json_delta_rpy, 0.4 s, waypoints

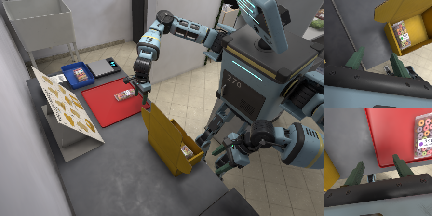R 515 -318 966, 8 1 -100, 0 -100 -1, 71. L 498 218 1064, 35 -25 -90, -58 -81 0, 65. Base. Camera 936 369 1734, -45 -53 -72, -81 58 9

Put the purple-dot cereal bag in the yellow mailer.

{"right": {"position": {"x": 4.2, "y": -155.9, "z": -18.8}, "rotation": {"roll": -0.5, "pitch": 4.1, "yaw": -0.2}, "grip": 0.66}, "left": {"position": {"x": 0.3, "y": 0.2, "z": -0.4}}, "base": {"forward": -0.2, "left": 0.0, "turn_left": 0.0}}
